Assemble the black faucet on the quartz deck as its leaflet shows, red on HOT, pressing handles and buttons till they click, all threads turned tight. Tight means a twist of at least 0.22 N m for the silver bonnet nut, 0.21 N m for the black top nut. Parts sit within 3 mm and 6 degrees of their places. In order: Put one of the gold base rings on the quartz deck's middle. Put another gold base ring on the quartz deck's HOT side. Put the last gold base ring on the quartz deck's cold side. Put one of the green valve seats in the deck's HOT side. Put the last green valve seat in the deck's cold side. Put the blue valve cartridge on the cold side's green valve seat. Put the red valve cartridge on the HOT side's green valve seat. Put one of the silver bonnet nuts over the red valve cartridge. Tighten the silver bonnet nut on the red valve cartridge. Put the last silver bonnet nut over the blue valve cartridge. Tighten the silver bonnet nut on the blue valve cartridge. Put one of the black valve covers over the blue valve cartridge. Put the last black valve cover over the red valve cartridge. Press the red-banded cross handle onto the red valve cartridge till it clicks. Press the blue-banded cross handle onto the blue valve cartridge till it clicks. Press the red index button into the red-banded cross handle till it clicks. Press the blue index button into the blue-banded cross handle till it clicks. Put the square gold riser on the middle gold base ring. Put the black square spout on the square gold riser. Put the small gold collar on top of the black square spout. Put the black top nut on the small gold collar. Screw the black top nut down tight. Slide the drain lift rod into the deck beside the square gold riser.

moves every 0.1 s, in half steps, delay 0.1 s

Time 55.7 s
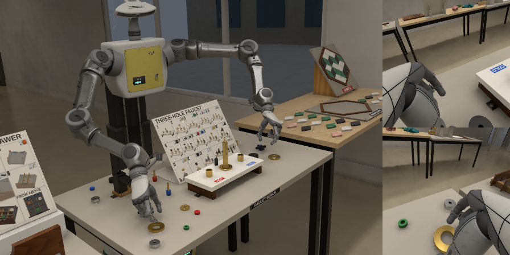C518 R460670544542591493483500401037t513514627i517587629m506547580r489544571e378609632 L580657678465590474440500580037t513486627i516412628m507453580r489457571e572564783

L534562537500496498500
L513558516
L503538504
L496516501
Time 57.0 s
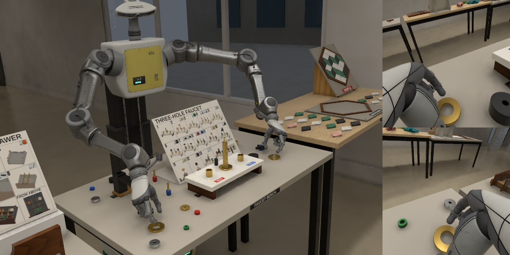C518 R460671543542591493483500401037t513514627i517587629m506547580r489544571e378610632 L586670683466590474438500579037t513486627i516412628m507453580r489457571e571577789

hold
R496510490
R495522481
R495526481
R496524487
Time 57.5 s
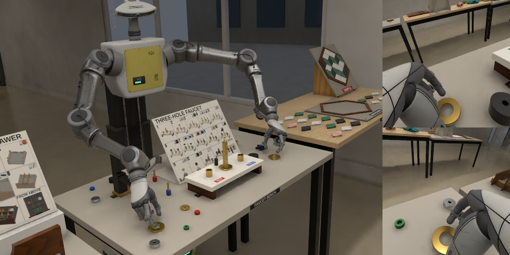C518 R459673541542591493483500401037t513514627i517587629m506547580r489544571e380610632 L586670684467590474438500579037t513486627i516412628m507453580r489457571e571577789

R495522495
R496518501 L496496503
R496510503
hold
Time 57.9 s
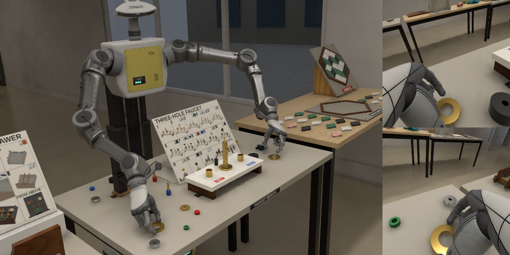C518 R459677539542590493483501401037t513514627i517587629m506547580r489544571e384611633 L586670684467590474438500579037t513486627i516412628m507453580r489457571e571577789

hold
R496510501
Rt501502498i500499498
Rt501505496i500496495
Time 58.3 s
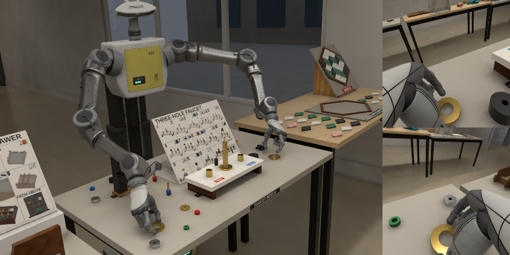C518 R459678539542590494483501401037t513514627i517587629m506547580r489544571e385611633 L586670684466590474438500579037t513486627i516412628m507453580r489457571e571577789

Ri500495495
Ri500495497 L498498500
Rt500499503i500499500
Rt500510502i501488498m500500498r500500499
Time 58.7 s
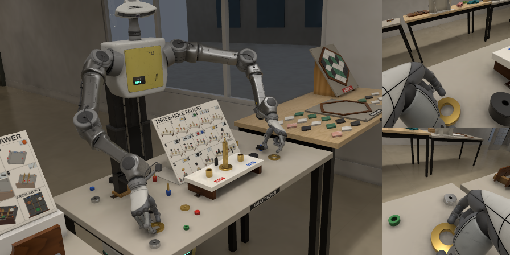C518 R459679539542591493483501401032t514517623i516584624m506547580r489544571e385612633 L586670684466590474438500579037t513486627i516412628m507453580r489457571e571577789

Rt501523499i503478494m500500496r500500497
Rt502530493i504473490
Rt501525494i503479493m500500497r500500497
Rt502523492i504479492m500500497r500500497
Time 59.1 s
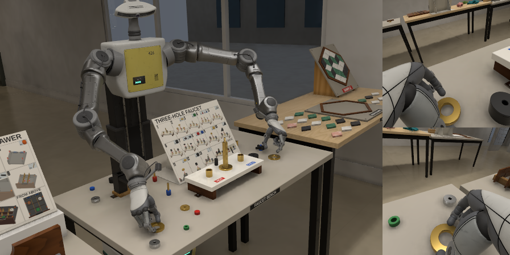C518 R459678539542591493483500401028t514519625i517580624m506547577r489544569e385611633 L586670684466590474438500579037t513486627i516412628m507453580r489457571e571577789

R498506500t501522493i504478492m500500497r500500497
R498498500t501523493i504477491m500500497r500500497
R498490502t501523494i503476491m500500497r500501497
R498482502t501524493i503475490m500500497
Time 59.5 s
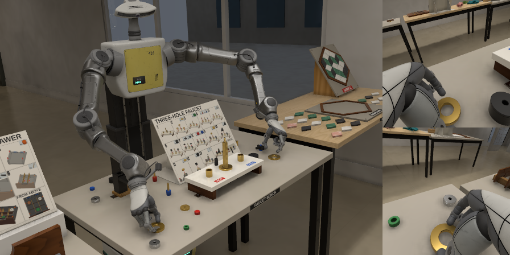C518 R459678539542591493483500401028t515520623i517581624m506547573r489544565e385611633 L586670684466590474438500579037t513486627i516412628m507453580r489457571e571577789

R499476504t502525493i504475490m500501497r500501498
R499472506t502526492i505474489r500501498
R504468512500496500500t502527492
R511454520500490500500t502528491i504473488r500501499
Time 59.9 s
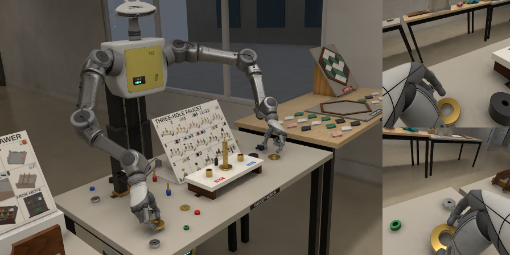C518 R459674539542591493483500401028t515520624i517580624m506548569r489545562e382610632 L586670684466590474438500579037t513486627i516412628m507453580r489457571e571577789

R519438531500486500500t502528491i504472488m500500499e473472484
R529424544500480500500t502529491r500501499e470464480
R537418553500476500500t502530490i504471487e475462482
R545430566502470500500t502530490e483466484
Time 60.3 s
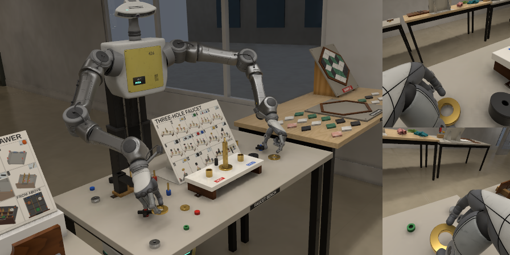C518 R464662545542591496493499400028t515520624i519580624m507548569r489546561e375605630 L586670683466590474438500579037t513486627i516412628m507453580r489457571e571577789

R553446574502466500500t502530490e492472487
R558464580502462500500t502530490e500478490
R558480584502462500500t502530490i505472488
R560492583502462500500t502530490m500500499
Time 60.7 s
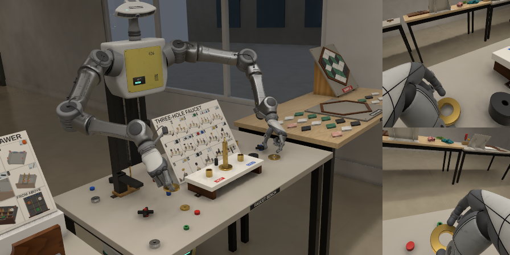C518 R475650561541591506516499401028t514520624i516580624m507548568r489546560e371599627 L586670684466590474438500579037t513486627i516412628m507453580r489457571e571577789

R560496583502460500500t502530490
R560496583500460500500t502530490
R561496585500462500500t502530490e531490493
R561498585502462500500t502530490e537486492
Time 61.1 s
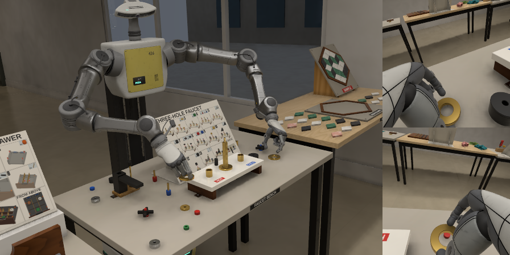C518 R488650579537591518544500410028t514520624i517580624m507548568r489546560e374599626 L586670684466590474438500579037t513486627i516412628m507453580r489457571e571577789

R558498584502462498500t502530490e541488493
R558496580502464498500t502530490
R553498574502466500500t502530490
R540502556500474500500t502530490
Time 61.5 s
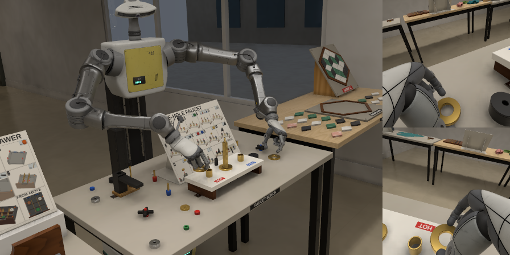C518 R501650597532591528567500425028t514520624i517580624m507548567r489546560e382596625 L586670684466590474438500579037t513486627i516412628m507453580r489457571e571577789

R527508538500482500500t502530490
R511514520t502530490
R501520508t502530490
R496516503t502530490
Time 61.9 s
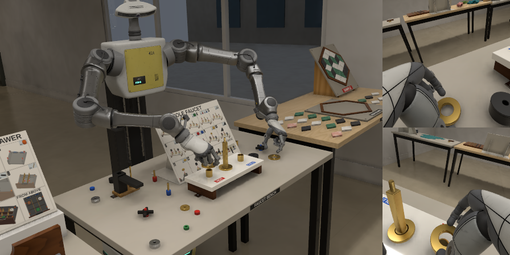C518 R508652606527591532576500436028t514520624i517580624m507548567r489546560e387596625 L586670684466590474438500579037t513486627i516412628m507453580r489457571e571577789

Rt502530490
Rt502530490
Rt502530490
Rt502530490
R500500500504498499500t501530490
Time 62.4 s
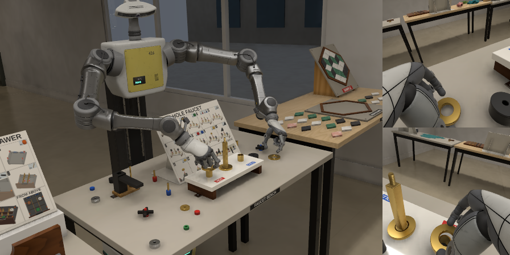C518 R508654606527591532576500435028t514520624i517580624m507548567r489546560e388598626 L586670684466590474438500579037t513486627i516412628m507453580r489457571e571577789

R500504500508498499500t501530490
R500502502506500499500t501530490
R498502502t501530490
R496502501t501530490
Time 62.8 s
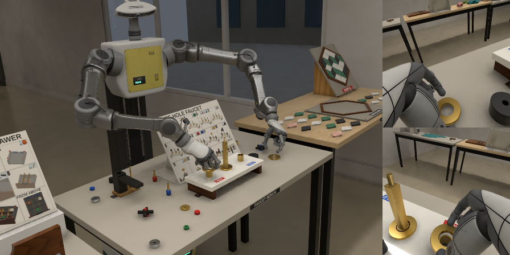C518 R509655607527589536577502436028t514520624i517580624m507548567r489546560e389597626 L586670684466590474438500579037t513486627i516412628m507453580r489457571e571577789

R496504501t501530490
R498504500t501530490
R498504500t501530490
Rt501530490
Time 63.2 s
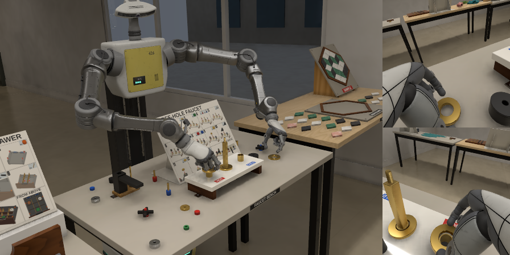C518 R508656607527589536577502436028t514520624i517580624m507548567r489546560e389598626 L586670684466590474438500579037t513486627i516412628m507453580r489457571e571577789

R498500502t501530490
Rt501530490
Rt501530490
R498500500t501530489
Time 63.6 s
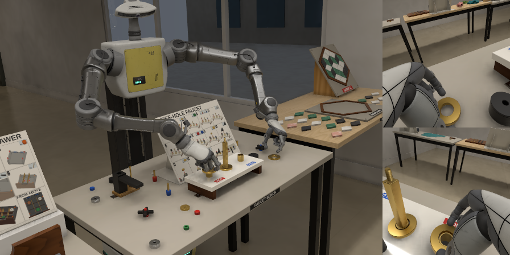C518 R509657607527589536577502436028t514520624i517580624m507548567r489546560e389598626 L586670684466590474438500579037t513486627i516412628m507453580r489457571e571577789

R498514500t501530489
R498528500t501530489
R498526500t501530490
R498518500t501530490
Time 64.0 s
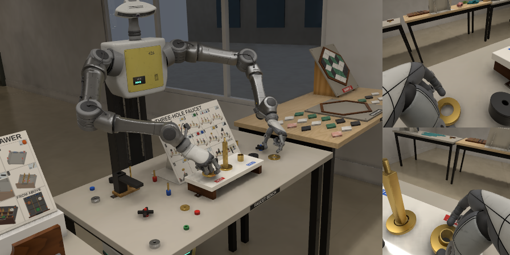C518 R508661607527589536577502436028t514520623i517580624m507548567r489546560e390600627 L586670684466590474438500579037t513486627i516412628m507453580r489457571e571577789

Rt501530489
Rt501530489
Rt501530489
Rt501530489
R496500503t501524493i504478492 L498500498
Rt500508498i501492498 L505510491
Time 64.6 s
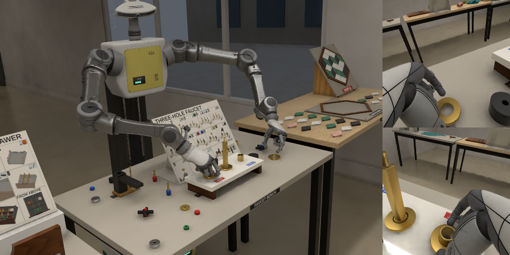C518 R509663607527589536577502436028t514519623i517580624m507548567r489546560e390601628 L586670684466590474438500579037t513486627i516412628m507453580r489457571e571577789

R498500500t500499500i499500500 L510520484
Rt500499501i500501500 L507524483
Rt500499502i500502500 L506524487
L501522494
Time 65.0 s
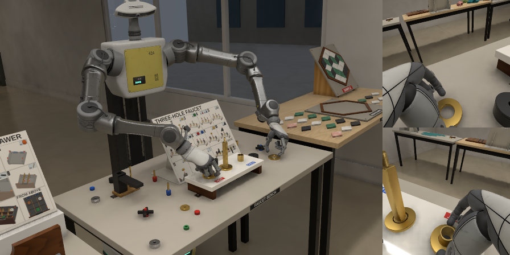C518 R509663607527589536577502436029t514519623i517580624m507548567r489546560e390601628 L588674681466590474439500579037t513486627i516412628m507453580r489457571e570581785

Rt499496505i499504501 L500518498
Rt498494505i499507504m500499504r500499503 L498510500
R498496502t498491504i500506504m500499506r500498506 Lt500499501
R498482502t498491502i500503503m500500508r500497507
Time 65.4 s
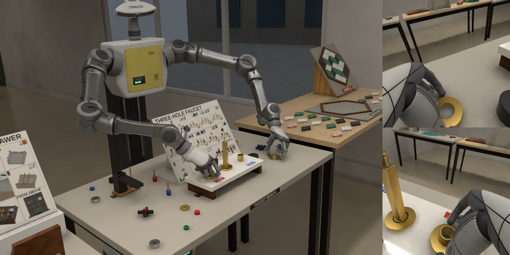C518 R508662607527589536577502436034t513516628i516585626m507548568r489546561e390601628 L588678680466590474438500579038t513486626i516412628m507453580r489457571e569584783

R497464496t499494499m500500507r500498507 Lt500500502
R490454477494500503500t500501499m500500506
R479454457487498510500t501505498r500500503e502450477
R469454434480496515500t501505498m500500502
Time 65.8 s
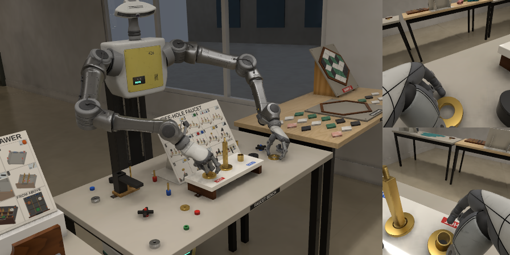C518 R507656604526590534577502436042t512509629i516588628m507547578r489543570e389598626 L588678680466590474438499579038t513486627i516412628m507453580r489457571e569583783

R464454419477496518500m500500501r500500501
R462452413475496518500m500500501
R462452417475496518500
R462454419475496518500 L496508503
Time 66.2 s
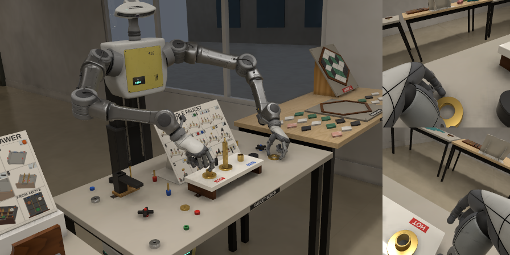C518 R499647587514597519578501438037t513514627i516588629m507547580r489543571e388585621 L588677680466590474438499579038t513486627i516412628m507453580r489457571e570583783

R465458425476496516500
R472466440482498513500 Lt500500502
R481478460487500508500
R491488481493500505500e510486498
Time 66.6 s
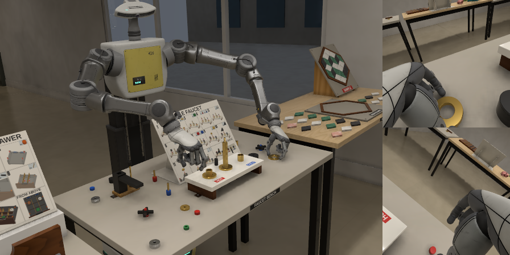C518 R491638570502600503580500440038t513514627i516588629m506547580r489543571e389577619 L588677680466590474438499579037t513486627i516412628m507453580r489457571e570583783

hold
hold
hold
hold
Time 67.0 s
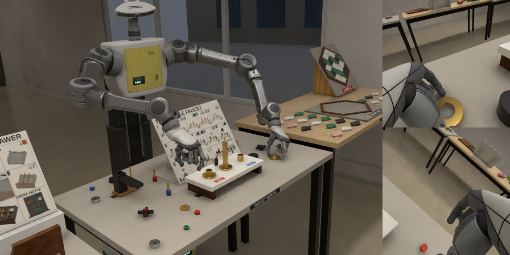C518 R490637568500600500580500440038t513514627i516588629m506547580r489543571e389575619 L588677680466590474438499579037t513486628i516412628m507453580r489457571e570583783

hold
Lt501497496i500504496
Lt501496495i500506495
L498508500t501496495i500505496
Lt501497498i500500501
Lt500491502i502511498m500500499r500500499
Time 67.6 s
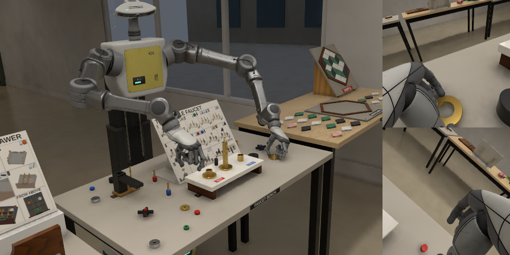C518 R490637568500600500580501440038t513514627i516588629m506547580r489543571e389575619 L588679680466590474438499579032t514483623i516416624m507453580r489457571e569584783

Lt501479500i503522494m500500496r500500497
Lt502468495i505531488
Lt502470493i504525491m500500497r500500497
Lt502470489i505528488m500500497r500500497
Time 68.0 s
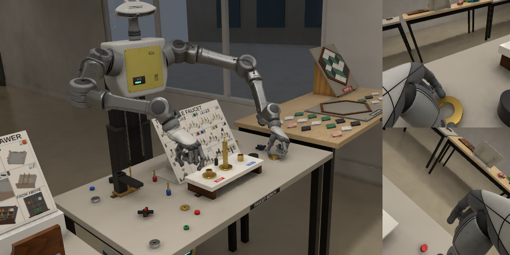C518 R490637568500600500580500440038t513514627i516588629m506547580r489543571e389575619 L588678680467590474438500579028t514481625i517420624m507452576r489457569e569584783

R500500500 Lt502471490i505529487m500500497r500500497
L496502503t502471489m500500497r500500497
L496494503t502470490m500500497r500499497
L498486502t502471490m500500497r500499497
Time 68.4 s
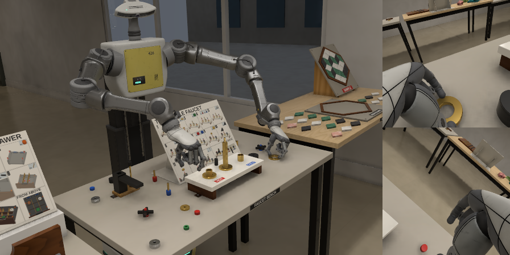C518 R490637568500600500580500440038t513514627i516588629m506547580r489543571e389575619 L588678680467590474438500579028t515480624i516419624m507452573r489457565e569584783

L498478502t502471490i506530486m500500497r500499497
L496474503t502471490m500500497r500499498
L492472499t502471490m500499498r500499498
L489466492500502500500t502471490r500499499
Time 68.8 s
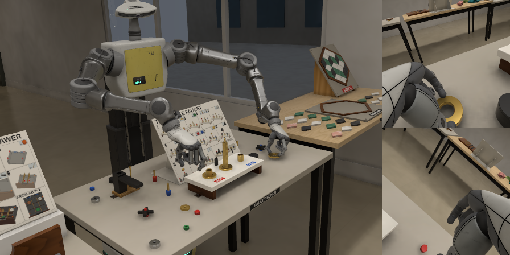C518 R491637568500600500580500440038t513514627i516588629m506547580r489543571e389575619 L588674680466590474438500579027t515480624i520420624m507452569r489455562e570581784

L477454483500504500500t502471490m500499499r500499499
L467436471500504500500t502471491
L458422464502506500500t503471491
L449422458502508500500t503471491
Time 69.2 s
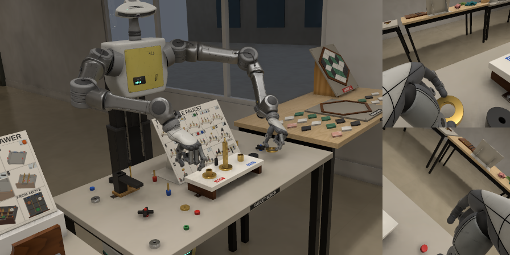C518 R491637568500600500580501440038t513514627i516588629m506547580r489543571e389575619 L584665676466590474440500580028t515480624i521420625m507451568r489454560e572572782

Re510502500 L437432449500508500500t503471490e499436443
L428452441500510500500t503471490
L425468435500512500500t503471490
L420482432500512500500t504471491
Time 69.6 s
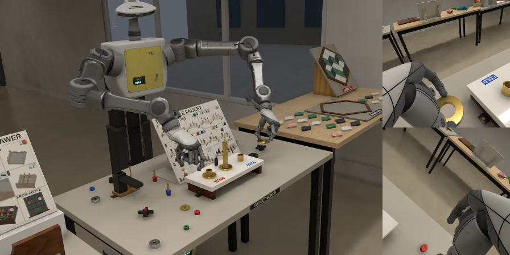C518 R490637568500600500580501440038t513514627i516588629m506547580r489543571e389575619 L571651665465591476445501583028t515480624i521420625m507451568r489454560e572558773

L420492434500510500500t504471491
L421496436500510500500t504471491
L427498439500510500500t504471490
L439500449500508500500t504471490
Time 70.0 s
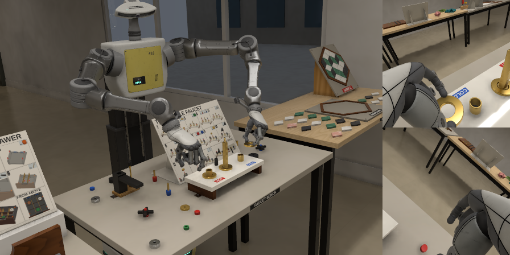C518 R491637567500600500580501440038t513514627i516588629m506547580r489543571e389575619 L554649650463591479452500588028t515480624i521420625m507451568r489454560e568557758

L456506465500506500500
L477512482
L491520495
L496518503
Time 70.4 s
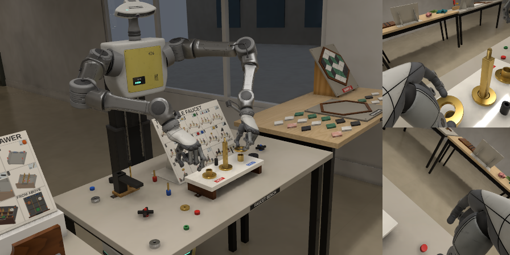C518 R490637567500600500580500440038t513514627i516588629m506547580r489543571e389575619 L544651642462591482456500590028t515480624i521420625m507451568r489454560e565558748

hold
hold
hold
hold
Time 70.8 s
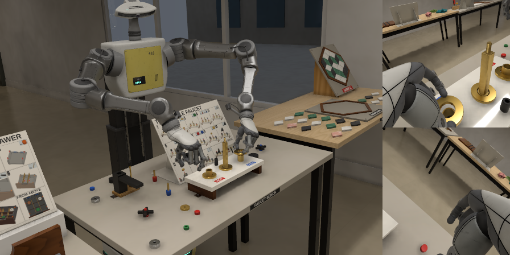C518 R490637567500600500580500440038t513514627i516588629m506547580r489543571e389575619 L544654642462591481456500590028t515480624i521420625m507451568r489454560e565561748

L500498502
hold
L498504502502500502500t507471491i501529486
L498510502505500503500t507470490
L500510500t507470490
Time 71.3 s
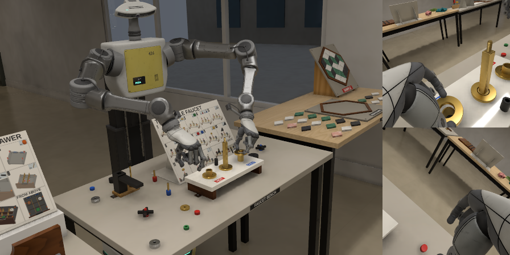C518 R490637567500600500580500440038t513514627i516588629m506547580r489543571e389575619 L544655642461590482456498590028t514480624i517420624m507451568r489454560e565561747

L498508502502500502500t507470490i505528487
L499506504t507470490
L499508504t507470490
Lt507470490
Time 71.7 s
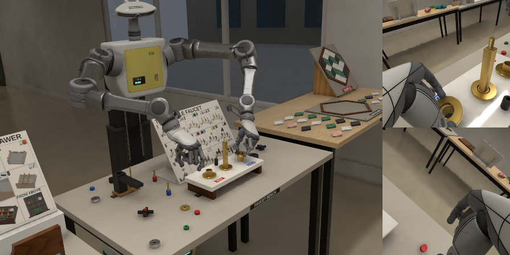C518 R490637567500600500580500440038t513514627i516588629m506547580r489543571e389575619 L544656642460590484456497590028t515480624i516420624m507451568r489454560e564561746

Lt507470490
L500500502t507470490
Lt507470490
L500496502t507470490
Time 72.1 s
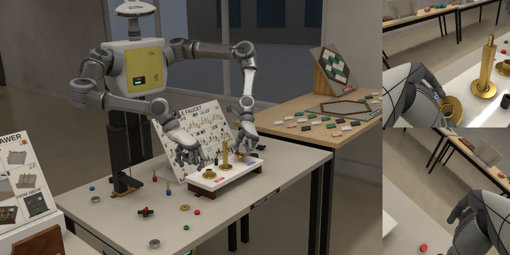C518 R490637567500600500580500440038t513514627i516588629m506547580r489543571e389575619 L544657642460590484456496590028t515480624i516420624m507451568r489454560e564562746

L500492502
L500486502
L500484502
L499486504
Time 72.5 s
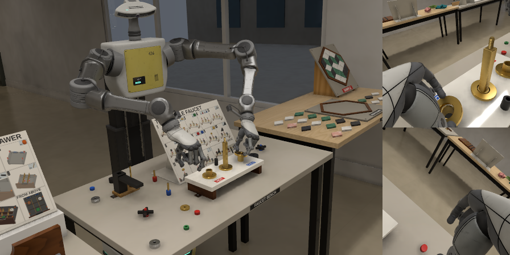C518 R490637567500600500580501440038t513514627i516588629m506547580r489543571e389575619 L544655641460590484456497590028t515480624i516420624m507451568r489454560e564561746

L499490504
L498494502
hold
hold
L496498501501500496500
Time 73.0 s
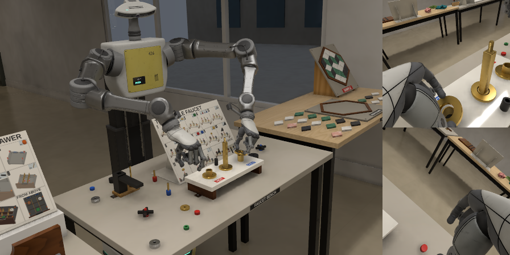C518 R490637567500600500580500440038t513514627i516588629m506547580r489543571e389575619 L544654642460590484456497590028t515480624i516420624m507451568r489454560e564559746

L496496501503500491500
L494496501502502489500
Re512502500 L496498503502500489500e488484476
L496498501504500489500
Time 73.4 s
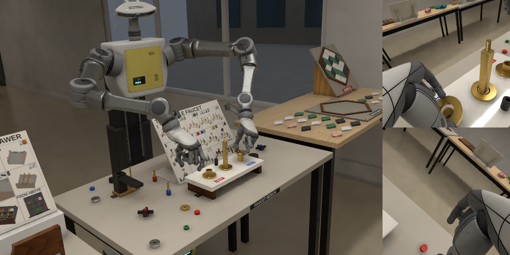C518 R490637567500600500580500440038t513514627i516588629m506547580r489543571e389575619 L543654642465592485456498590028t515480624i516420624m507451568r489454560e563557744

L496498501504500489500
L496498501504500489500
L496498503504500489500
L496496503502500489500
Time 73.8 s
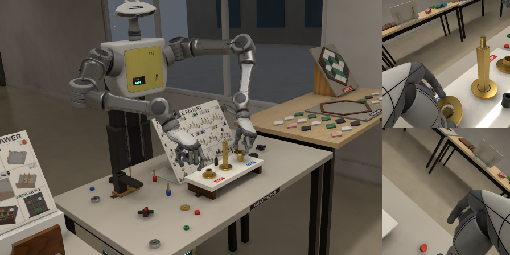C518 R490637567500600500580501440038t513514627i516588629m506547580r489543571e389575619 L543655641472595488456499590028t515480624i516420624m507451568r489454560e561553740

L496498503502500489500
hold
hold
hold
